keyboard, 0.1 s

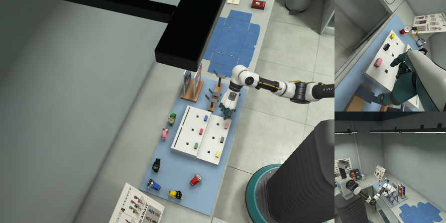R 231 1294 727, -18 98 2, -33 -4 -94, 49, tips 16 4 125, 15 93 126, 6 44 74, -10 40 66, -21 39 60. Base. Camera 1397, -6 87 49, 100 7 0

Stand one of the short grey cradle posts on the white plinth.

> d3 r4 w4 x13 thumb -1 5 0 index 0 -3 0
